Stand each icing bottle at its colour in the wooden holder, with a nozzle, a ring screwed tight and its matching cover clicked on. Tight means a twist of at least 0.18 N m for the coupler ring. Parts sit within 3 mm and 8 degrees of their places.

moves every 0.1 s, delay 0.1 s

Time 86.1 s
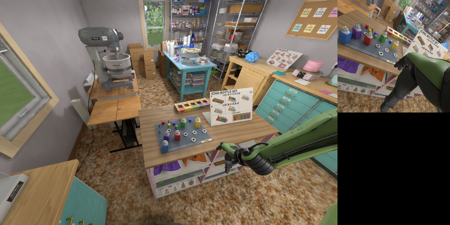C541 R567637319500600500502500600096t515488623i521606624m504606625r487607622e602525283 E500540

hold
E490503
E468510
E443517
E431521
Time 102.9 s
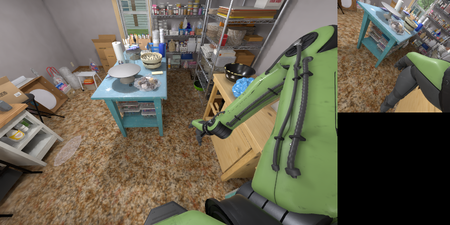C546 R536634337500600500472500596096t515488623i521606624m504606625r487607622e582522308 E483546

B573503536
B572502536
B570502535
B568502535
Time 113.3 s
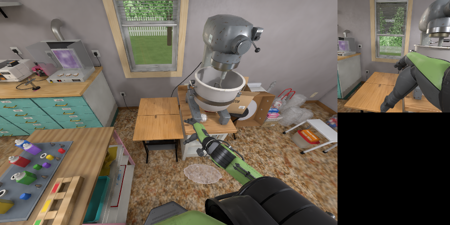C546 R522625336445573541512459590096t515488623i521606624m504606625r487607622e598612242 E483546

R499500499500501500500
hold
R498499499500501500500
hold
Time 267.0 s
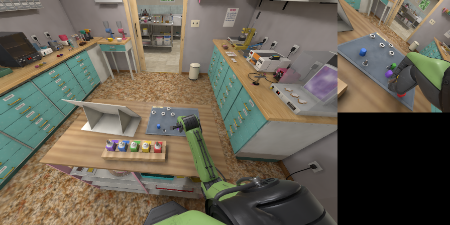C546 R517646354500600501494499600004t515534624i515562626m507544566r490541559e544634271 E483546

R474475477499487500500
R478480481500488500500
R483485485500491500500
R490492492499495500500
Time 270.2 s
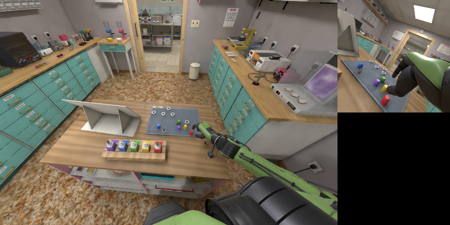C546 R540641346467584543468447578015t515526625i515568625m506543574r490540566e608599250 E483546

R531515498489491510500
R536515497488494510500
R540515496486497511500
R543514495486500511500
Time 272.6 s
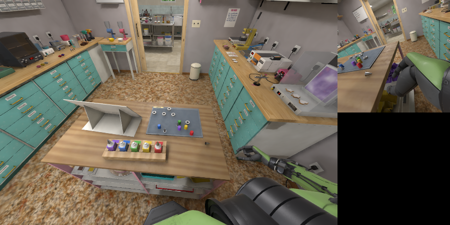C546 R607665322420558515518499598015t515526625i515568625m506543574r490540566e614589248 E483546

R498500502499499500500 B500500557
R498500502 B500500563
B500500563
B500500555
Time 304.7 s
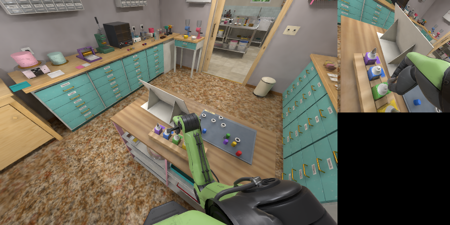C546 R511635344500600500484500599004t515533624i516561625m507544567r490541560e537634270 E483546

R500501500
R501508500
R503516499t502506499m500500499r500500499
R503518499
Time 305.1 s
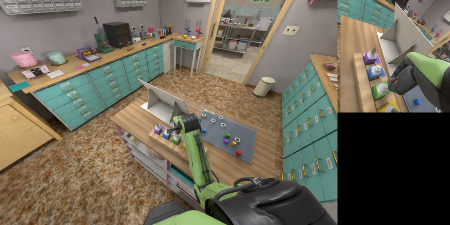C546 R511636344500600500484500599004t515533624i516561625m507544567r490541560e537635269 E483546

R501516499
R500509500
hold
hold
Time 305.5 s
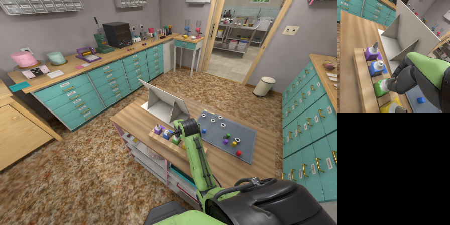C546 R512642344500600500484501599004t516533624i516561625m507544566r490541559e539636265 E483546

R500500500
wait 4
R500501500
R500503500501500500500
R500504500
R500505500
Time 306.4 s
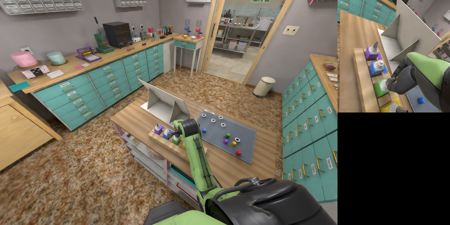C546 R512643344500600500484500599004t516533624i516561625m507544566r490541559e539636264 E483546

R500505500
R500505500
R500504500
hold
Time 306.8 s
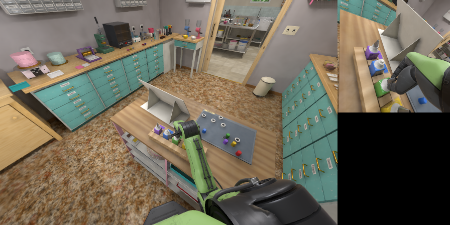C546 R512645344500600500484500599004t516533624i516561625m507544566r490541559e540636263 E483546

Rt500506498
hold
hold
Rt500503499i500497499
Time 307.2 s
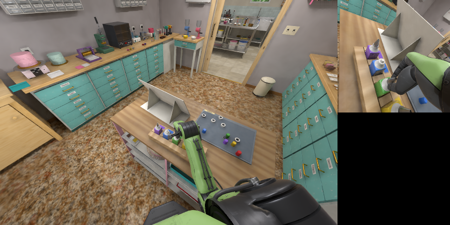C546 R512645344500600500484500599004t516533624i516561625m507544566r490541559e540636263 E483546

R500499500t501500500i500500501
Rt500499500i500502500
R500496500t500497500i500503500
R500485500t500496500i500504499
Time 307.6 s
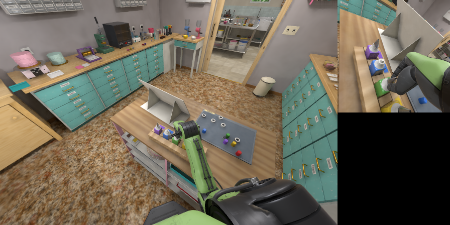C546 R512645344500600500484500599006t516532624i516563626m507544566r490541559e540636263 E483546

R502473501500502500500t500492500i500508500m500500502r500500502
R511472508500508500500t500485500i500513500m500499503r500499504
R522478515500513500500t499487500m500498504r500499505
R530490520499517500500m500500505r500499504
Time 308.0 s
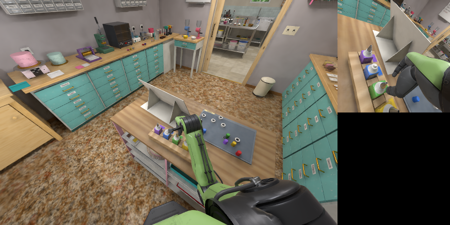C546 R516635346500600501491499600022t516521624i516573625m507543569r490541562e540634269 E483546

R533500521499518500500i499503500m500501505r500500503
R535508522500518500500
R536512523501518500500
R538515524501518500500
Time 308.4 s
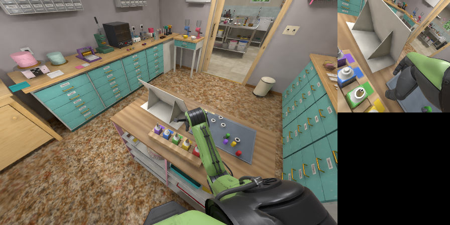C546 R529636355500600500517500599030t515516624i515578625m507544574r490540565e551631277 E483546

R540516526500518500500
R542516527500518499500
R543516527500518499500
R544517527501517499500
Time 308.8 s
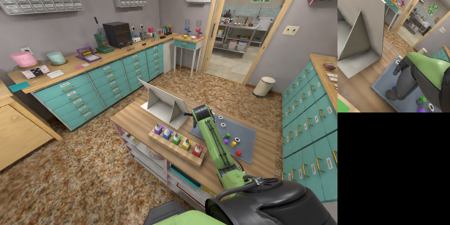C546 R546643366500600500543501591030t515515624i515578625m507544574r490540566e561626281 E483546

R544517527501516500500
R544516527501514499500
R544517527500513499500
R544517527500511499500
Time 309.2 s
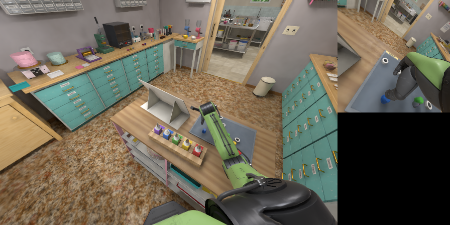C546 R564650377500600500562500579031t515515624i515578625m507544574r490540566e567621287 E483546

R543516527501509500500
R540515525501507500500
R537514522501504500500
R530512517501502499500
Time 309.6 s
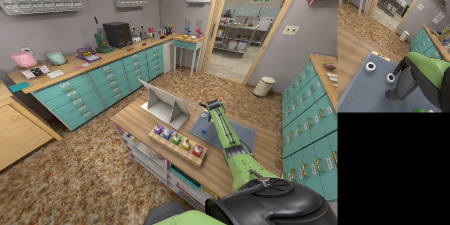C546 R582658388500600500572501570031t515515624i515578625m507544574r490540566e569614295 E483546

R521510512
R511506506
hold
hold
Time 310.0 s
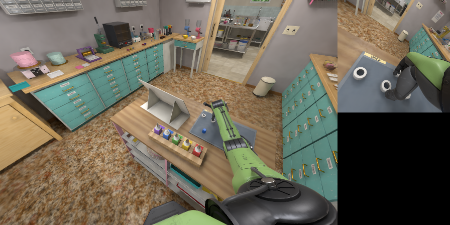C546 R590661393500600500572500569031t515515624i515578625m507544574r490540566e569609301 E483546

R500499499500500500500
R500501500
R499507501500498500500
R498513501500497500500
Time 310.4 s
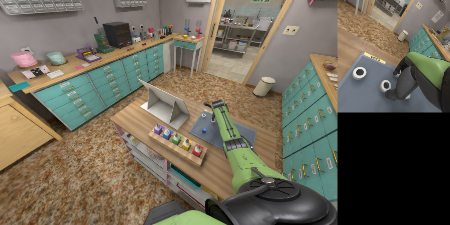C546 R590662393500600500572500569031t515515624i515578625m507544574r490540566e569609301 E483546

R498515500500497500500
R498514500500497500500
R499512500500497500500
R500509500
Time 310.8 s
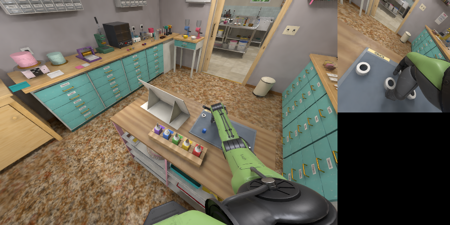C546 R589668393500600500569500573031t515515624i515578625m507544574r490540566e568610301 E483546

R500505500
hold
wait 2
Rt500506500i501495500
hold
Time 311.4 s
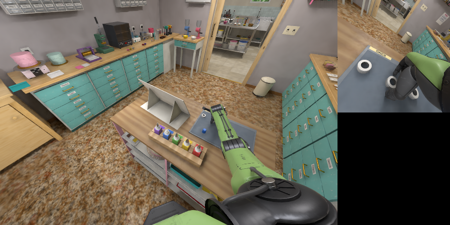C546 R589670393500600500568500573030t515516624i515578625m507544574r490540566e567610301 E483546

Ri500495500
Rt500504500i500495500
Rt500504500i500495500
Ri500495500
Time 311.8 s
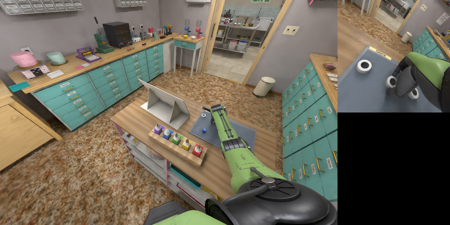C546 R589670393500600500568500573021t515522624i515571626m507544574r490540566e567610301 E483546

Rt500504500i500495500
Rt499500500i500498500
Rt500505499i500495499m500500499
Rt500509498i501491497m500500497r500500497
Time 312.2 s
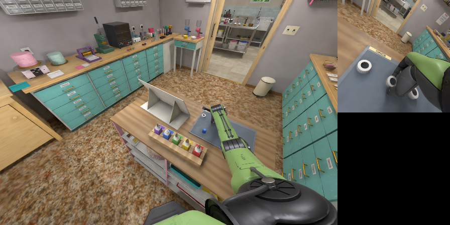C546 R589670393500600500568500573018t515523625i515569626m507544574r490540566e567610301 E483546

Rt501512497i501489497
Rm500500497r500500497
Rt501512497i502489497m500500497r500500497
Rm500500497
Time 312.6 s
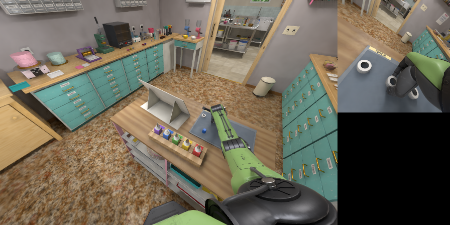C546 R589670393500600500568500573016t515525624i515567625m507544571r490541562e567610301 E483546

Rm500500497r500500497
hold
Rm500500497r500501497
R500494500
R500482500500503500500m500500497r500501498
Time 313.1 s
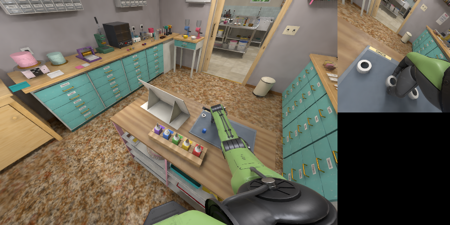C546 R589670393500600500568500573016t515525624i516567625m507544567r490541559e567610301 E483546

R498472494500506500500
R494468483500509500500t501511498m500501498r499501499
R490472469500511500500
R485479458500511500500
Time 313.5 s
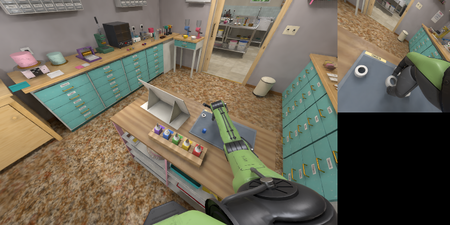C546 R588660390500600500574500568016t515525624i516567625m507544564r490542557e570611298 E483546

R481486452499510500500
R478487451499508500500
R475487453
R471486456499500500500
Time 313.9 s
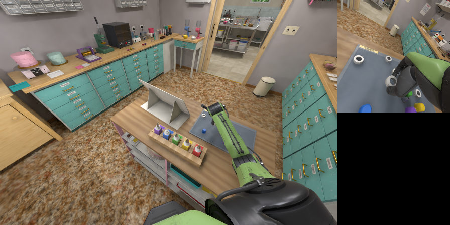C546 R581652371500600501583499556016t516525624i516567625m507545563r489543556e577617285 E483546

R467485459499494500500
R463484462499488500500
R459484467499482500500
R455483473498477500500
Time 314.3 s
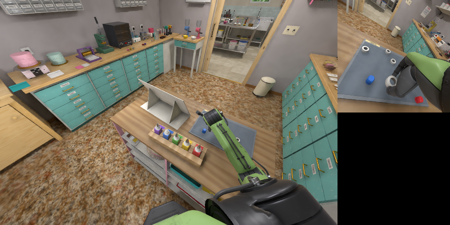C546 R567645354501600501578499563016t516525624i516567625m507545563r489543556e579621274 E483546

R452483480498474500500
R450483488499472500500
R449484496500472501500
R447485503500472501500
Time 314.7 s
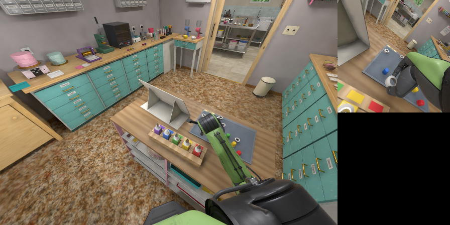C546 R549637345501600500550499586016t516525624i516567625m507545563r489543556e572627270 E483546

R447489510500472500500
R447494516500473500500
R448499521500475500500
R449501524500478500500
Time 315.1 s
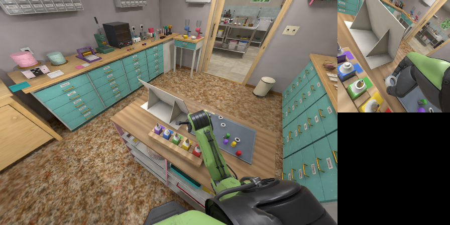C546 R527633349500600500512500599016t516525624i516567625m507545563r489543556e552631275 E483546

R452502525500481500500
R457503526500484500500
R464503524500487500500
R472503519500491501500
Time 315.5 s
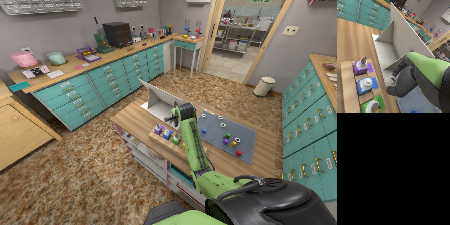C546 R508633360500600500483500599016t516525624i516567625m507545563r489543556e533630282 E483546

R482502512501495501500
R492500505
hold
R500500500500500500500
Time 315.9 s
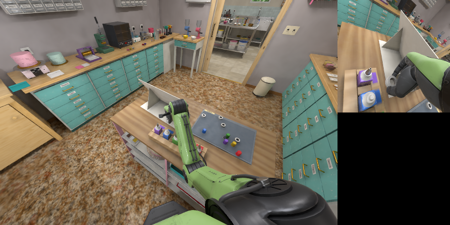C546 R499634366500600500474500596016t516525624i516567625m507545563r489543556e526627286 E483546

hold
hold
B500500506
B500500519
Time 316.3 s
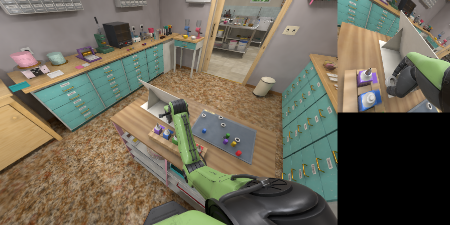C546 R499634366500600500474500596016t516525624i516567625m507545563r489543556e526627286 E483546

B500500535
B500500544
R498500500 B500500539
B500500522
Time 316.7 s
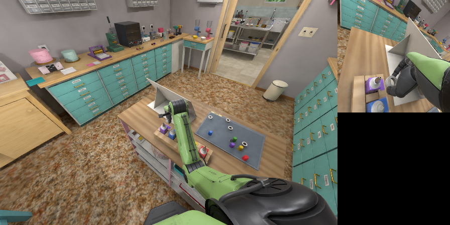C546 R499634366500600500474500596016t516525624i516567625m507545563r489543556e526627286 E483546

R501500499
R503500499
hold
hold
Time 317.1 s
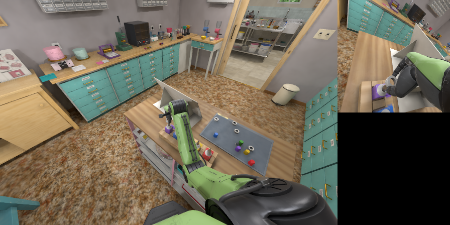C546 R499634366500600500474500596016t516525624i516567625m507545563r489543556e526627286 E483546

hold
R501508500
R503516500500501500500
R503519500
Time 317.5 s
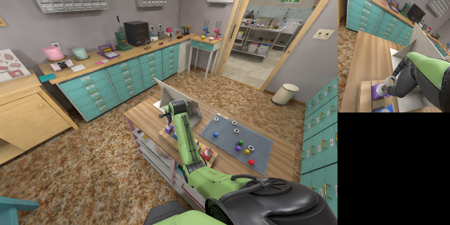C546 R500635366500600500474500597016t516525624i516567625m507545563r489543556e527627285 E483546

R501516500
R500510500
hold
hold
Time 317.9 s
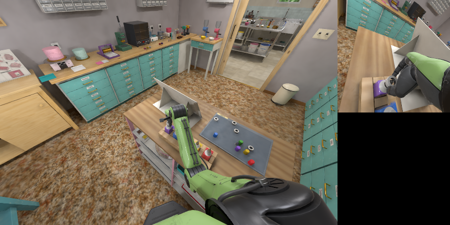C546 R500642366500600500475500597016t516525624i516567625m507545563r489543556e528629282 E483546

hold
R500501500
R500503500t502512497i501490498m500500499r500501499
R500504500
R500505500
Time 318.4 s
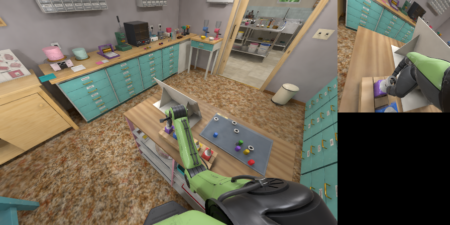C546 R500643366500600500475500597016t516525624i516568625m507545563r489543556e528629282 E483546

R500505499
R500505499
R500505500
R500506500t500510498i501488497
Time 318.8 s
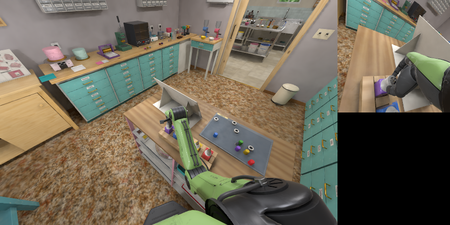C546 R500645366500600500475500597016t517526624i516568625m507545562r489544555e528630281 E483546

R500505500
hold
R500503500499500500500
hold
R500502500
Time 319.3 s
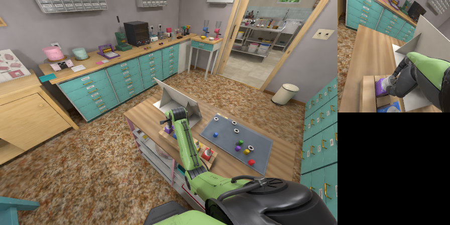C546 R500646366500600500475500597016t517525624i515567625m507545562r489544555e529630281 E483546

Rt500506499i501494499m500500501r500500501
Rt500496500i500504500m500500502r500499502
Rt498495500i501505500m500500503
Rt492497500i507503500r500499502
Rt485502500i514498500m500500503r500500502
Rt483507500i517493500r500500502
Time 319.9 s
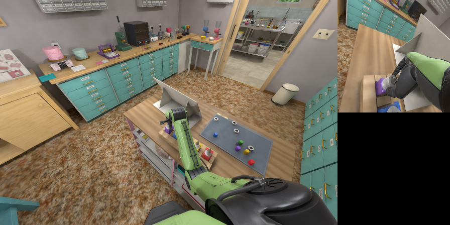C546 R500646365500600500475500597022t514521624i517572625m507545565r489542557e528630280 E483546

Rt488509500i512492500r500500502
Rt498510500i503491499m500500501
Rt506512499i495488498
Rt510513499i492487497m500499501r500500501
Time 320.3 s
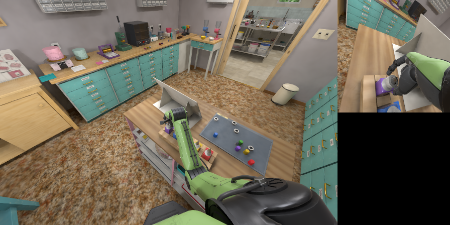C546 R500646365500600500475500597010t498530624i533563625m507545567r489542560e528630281 E483546

Rt511508499i493490497
Rm500500501
Rt511507499i493491497
Rt512508498i493491496
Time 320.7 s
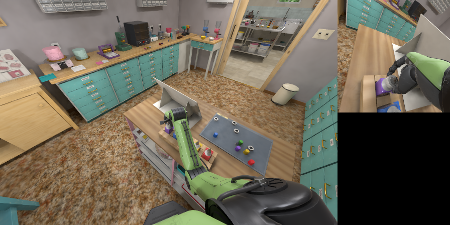C546 R500646366500600500475500597007t502531624i530562626m507544568r489542561e528630281 E483546

Rt513509498i492491496
Rt513510497i492490496
Rt512512496i492489496
Rt510513496i494488496
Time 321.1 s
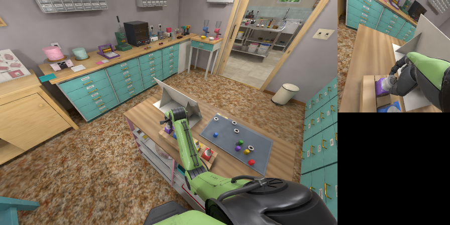C546 R500646366500600500475500597014t509526625i524566626m507544569r489542561e528630281 E483546

Rt508514496i496488496
R500500500t501499500i497501500
Rt499496500i499504500
Rt498495500i500505500
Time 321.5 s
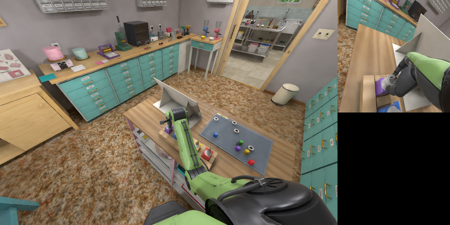C546 R500646366500600500475500597016t519525624i515568625m507544569r489542561e528630281 E483546

Rt494497500i505503500r500500501
Rt488501500i512499500m500500501
Rt483506500i516494500
Rt484508500i514492500
